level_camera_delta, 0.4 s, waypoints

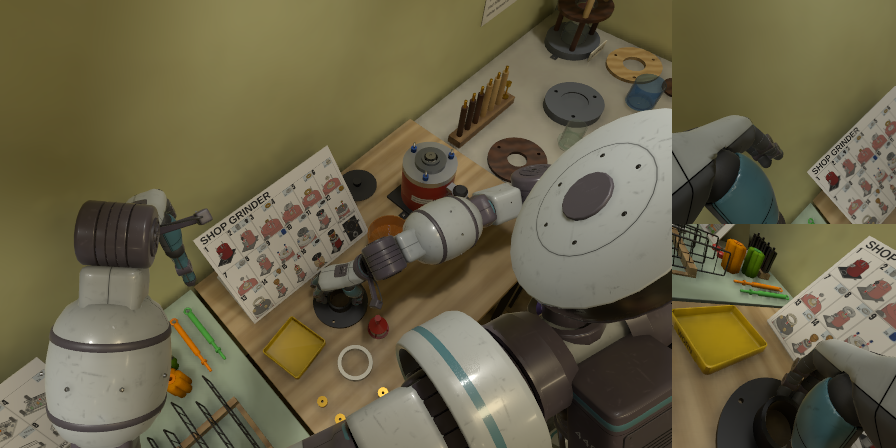R -91 1173 504, 0 100 0, -98 0 22, 63, tips 21 16 153, 33 99 155, 9 99 155. L -342 699 411, 0 100 0, 45 0 -89, 119, tips 21 14 152, 30 -130 154, 6 -130 154. Base. Camera 1208, -7 85 53, 100 9 0

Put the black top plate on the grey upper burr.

R501486501500500499482t502532494i499483497m500483496 L499500501 B500500500
